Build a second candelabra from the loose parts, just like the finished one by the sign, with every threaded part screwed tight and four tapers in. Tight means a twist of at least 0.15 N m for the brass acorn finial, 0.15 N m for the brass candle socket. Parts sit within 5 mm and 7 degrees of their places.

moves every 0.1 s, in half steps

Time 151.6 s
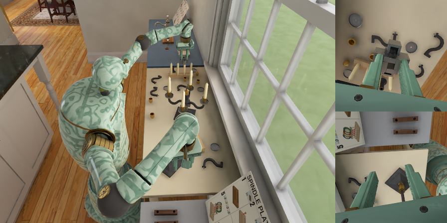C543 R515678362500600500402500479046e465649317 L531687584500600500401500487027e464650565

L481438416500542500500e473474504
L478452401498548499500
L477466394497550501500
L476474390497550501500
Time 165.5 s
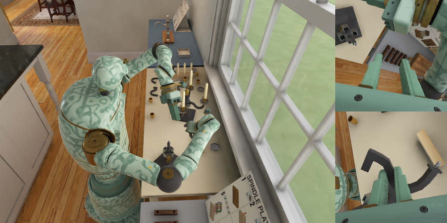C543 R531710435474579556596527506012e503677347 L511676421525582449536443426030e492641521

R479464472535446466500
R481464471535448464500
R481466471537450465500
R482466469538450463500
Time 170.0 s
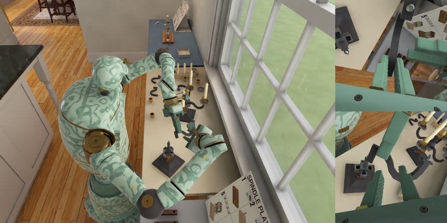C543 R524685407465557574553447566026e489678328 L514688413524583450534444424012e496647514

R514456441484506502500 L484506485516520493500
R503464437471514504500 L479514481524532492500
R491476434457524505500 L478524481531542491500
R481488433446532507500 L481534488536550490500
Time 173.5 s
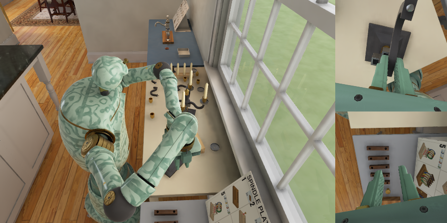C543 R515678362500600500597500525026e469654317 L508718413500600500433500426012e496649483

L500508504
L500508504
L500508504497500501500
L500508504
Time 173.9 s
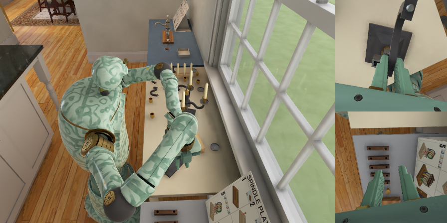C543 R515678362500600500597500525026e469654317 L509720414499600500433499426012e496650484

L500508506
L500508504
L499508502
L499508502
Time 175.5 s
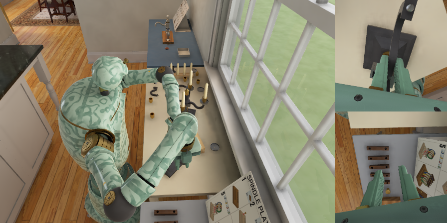C543 R515678362500600500597500525026e469654317 L509730415500600499433499426012e498656485

L497510501
L497508501
L497508501
L497510501
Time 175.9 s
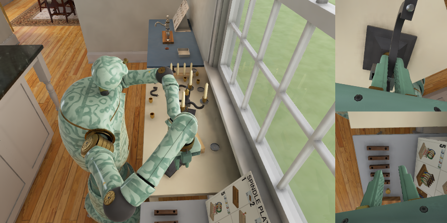C543 R515678362500600500597500525026e469654317 L509731415500600499433499425012e498657485

L500500500
L497498501
hold
hold
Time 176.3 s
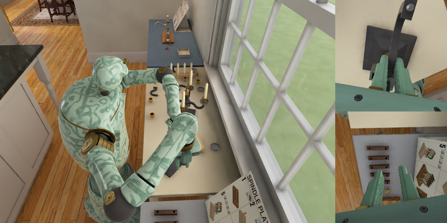C543 R515678362500600500597500525026e469654317 L509731415500600499433499426012e498657485

hold
hold
L497500501500500500516
hold
L497498501
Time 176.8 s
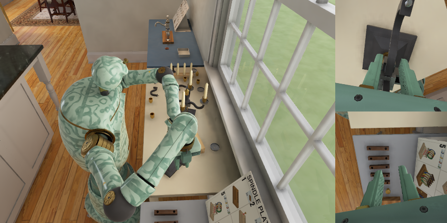C543 R515678362500600500597500525026e469654317 L509731415500600499433499426028e498657485

hold
hold
L500492500
L500482500
L500464500
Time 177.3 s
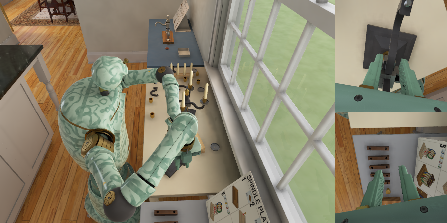C543 R515678362500600500597500525026e469654317 L509729415500600499433499426028e498656485

L500448500500498500500
L499428502502494501500
L499414502502488501500
L497404501500478500500
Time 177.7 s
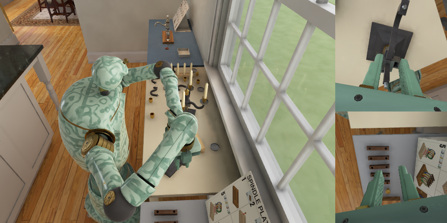C543 R515678362500600500597500525026e469654317 L509715415500600500437500423028e495647486

L497398501500466500500
L495394507500454500500
L493396517502446501500
L488404532502442501500
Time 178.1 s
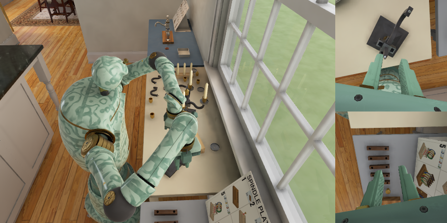C543 R515678362500600500597500525026e469654317 L509693417500600500464500407028e490636487

L479416548502442501500
L470436566500442500500
L464456581500442500500
L460476592502444501500
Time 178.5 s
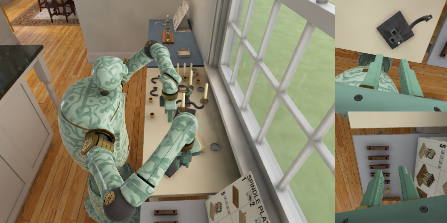C543 R515678362500600500597500525026e469654317 L503679430501600500507500400028e485627500

L458488597501446503500
L459496594501454503500
L462500588502462501500
L470502568502476501500
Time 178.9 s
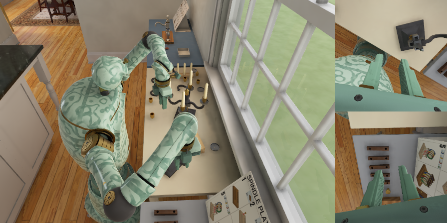C543 R515678362500600500597500525026e469654317 L495677449501600500541500409028e480624520

L478502545501488503500
L489500524501494503500
hold
hold
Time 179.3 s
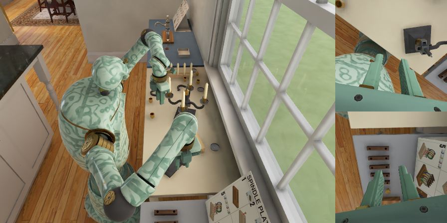C543 R515678362500600500597500525026e469654317 L492677456500600501547501412028e478625527

hold
hold
hold
L499502502
hold
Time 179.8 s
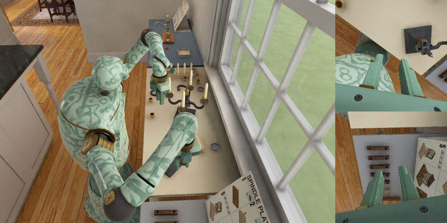C543 R515678362500600500597500525026e469654317 L492677456499600501546501411028e478625527

hold
hold
B500501500
B499505500
B497512500
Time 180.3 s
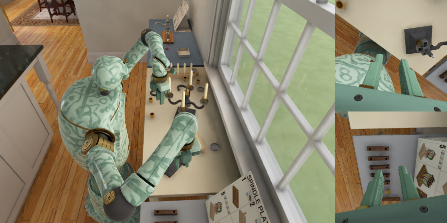C543 R515678363500600500597500525026e468654318 L492677457499600501546501411028e478625527

B494521499
B492529499
B490535499
B489541498
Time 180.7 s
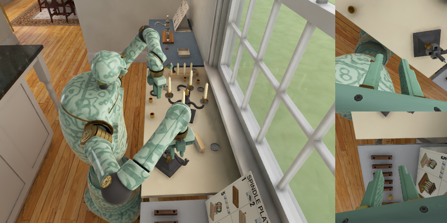C543 R510678376500600500597500524026e464654329 L488677469499600501546501411028e474625539

B488547498
B486551498
B485554498
B485556498
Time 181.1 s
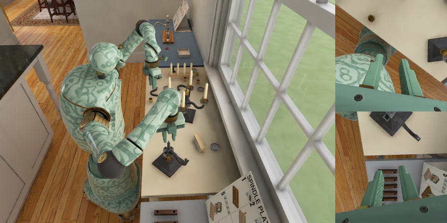C543 R502678397500600500597500524026e457654349 L481677491500600501546501411028e468625559

B485557498
B485556498
B485554498
B486551499
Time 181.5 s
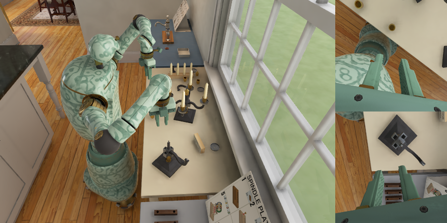C543 R494678420500600500597500523026e448654372 L473677514500600501545501411028e461625582

B487548499
B489543499
B491536499
B492529499
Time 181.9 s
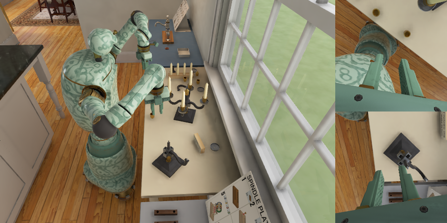C543 R489678437500600500597500523026e442654390 L468677531500600501545501411028e455625600

B494522499
B496514499
hold
hold
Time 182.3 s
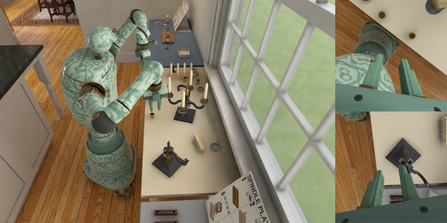C543 R487678441500600500597500523026e440654396 L466677535500600501545501411028e453625606

hold
L501510509
L500524522
L503544536
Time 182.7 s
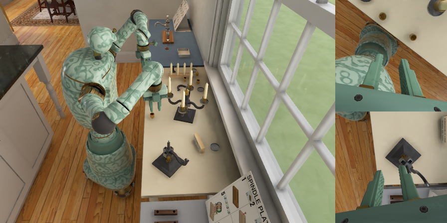C543 R487678441500600500597500523026e440654396 L467681537500600501545501410028e454626608

L507562548500498500503
L509574559
L509580566500498500500
L508582568500496500500
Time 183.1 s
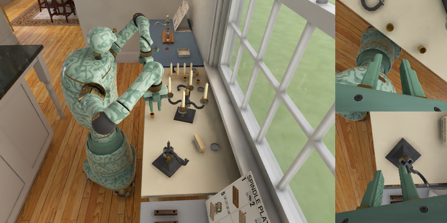C543 R487678441500600500597500523026e440654396 L469697550499600500546501411031e455635619

L507584565
L507584565
L508584568501496498500
L508582568e479544550
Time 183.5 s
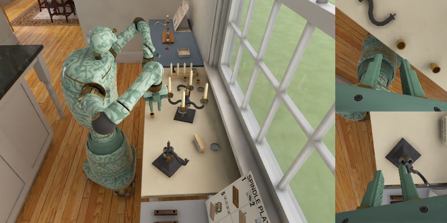C543 R487678441500600500597500523026e440654396 L471716564500600500548500412031e453646632

L509582566502496501500e477540547
L509582566
L509582566
L508578563501498498500
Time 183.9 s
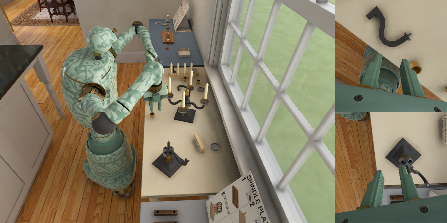C543 R487678441500600500597500523026e440654396 L473733578499600500549501413031e448656641

L508568557
L506550541
L503532525
L502514511
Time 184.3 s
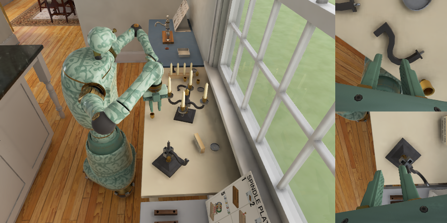C543 R487678441500600500597500523026e440654396 L475743586499600500550500413031e444663646

hold
hold
hold
L497508501
L499522502
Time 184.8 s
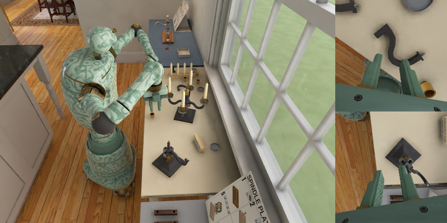C543 R487678441500600500597500523026e440654396 L475745586500600500550501413031e444663646

L499540502500498500500
L502554501
L499556502e512538496
L499548502e506538500
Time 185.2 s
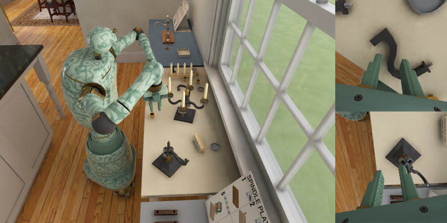C543 R487678441500600500597500523026e440654396 L475756586499600500551501414031e446669646

L499532502
L500518500
hold
hold
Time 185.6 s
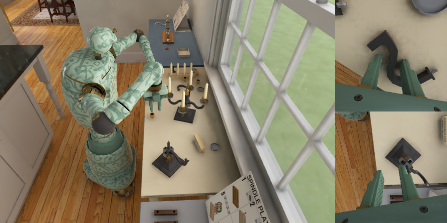C543 R487678441500600500597500523026e440654396 L475759586500600500551500414031e447673645

hold
hold
R504496512504508501500 L498500499500500500469
R509494527507520505504 L498498499
R515492544513536510500 L500490500
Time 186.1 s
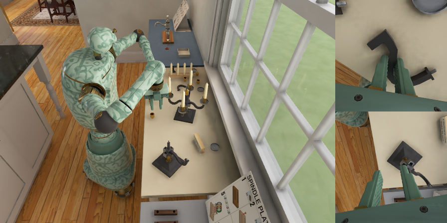C543 R488677444498600503599502513030e442654397 L475759586499600500551501414013e447673645

R518492558519550516500 L500476500
R520494564522560521500 L500452500
R520496564521564523500 L500430500
R520496564520566527500 L501410498496504499500
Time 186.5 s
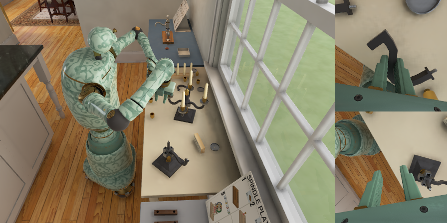C543 R493676458487597521594519471030e452657403 L475748586500600500551500414013e444668647

R520498564521566529500 L499398497494506498500
R520498566519564533500 L501390496491510495500
R520496564516562536500 L502386494487516490500
R522496566513556537500 L504386491483520489500
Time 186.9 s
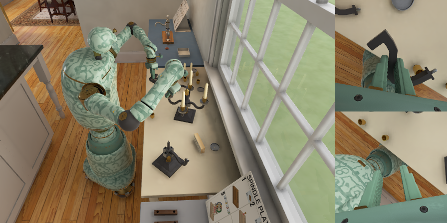C543 R498675471478589541563545437030e462664410 L475724586505600492542490410013e436661651

R522496566512550537500e542540542 L505388487481520488500
R518498552509536527500 L506390479482522486500
R512498535504524517500 L507390471482522486500
R504498517501512509500 L508394458482522485500e491468495
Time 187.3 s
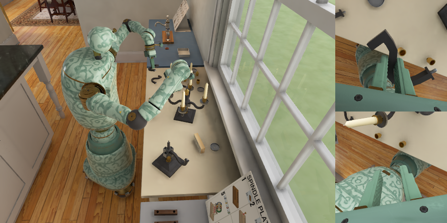C543 R502675481474582551538557427030e468670417 L477701581512597478526475407013e429657653

R500498506501504503500 L511400444481522482500
L512410430481522482500
L515422418483520483500
L517438406484520481500
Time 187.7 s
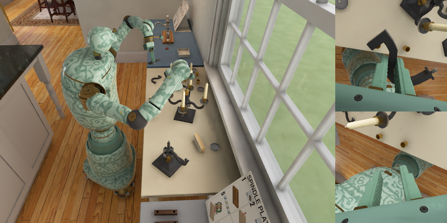C543 R502675482474582551537558427030e469671418 L479684565519591464507462408013e433649648

L517456395482520480500
L517472389483520478500e549476457
L518482387483520478500e552478449
L519490385483520478500
